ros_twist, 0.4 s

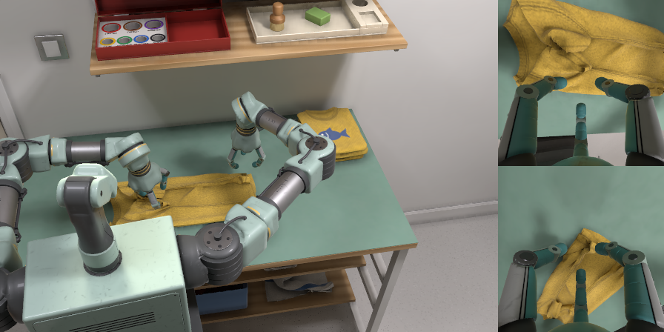R 563 -406 876, 16 -1 -99, -98 12 -16, 50, tips 0 -33 147, 29 16 147, -29 16 147. L 470 -111 894, 22 -16 -96, 52 -82 25, 50, tips 0 33 146, 29 -16 146, -28 -16 146. Base. Camera -563 -117 1993, 69 -19 -70, -25 -97 1

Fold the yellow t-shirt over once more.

right_twist: {linear: {x: 0.010, y: 0.001, z: -0.022}, angular: {x: -0.01, y: 0.08, z: 0.22}}
right_gripper: {position: 0.050}
right_thumb: {thumb_x: 0.000, thumb_y: 0.000, thumb_z: 0.000}
right_index: {index_x: 0.000, index_y: 0.000, index_z: 0.000}
right_middle: {middle_x: 0.000, middle_y: 0.000, middle_z: 0.000}
left_twist: {linear: {x: -0.011, y: -0.004, z: -0.007}, angular: {x: -0.13, y: 0.15, z: 0.60}}
left_gripper: {position: 0.050}
left_thumb: {thumb_x: 0.000, thumb_y: 0.000, thumb_z: 0.000}
left_index: {index_x: 0.000, index_y: 0.000, index_z: 0.000}
left_middle: {middle_x: 0.000, middle_y: 0.000, middle_z: 0.000}
cmd_vel: {linear: {x: 0.000, y: 0.000}, angular: {z: 0.000}}
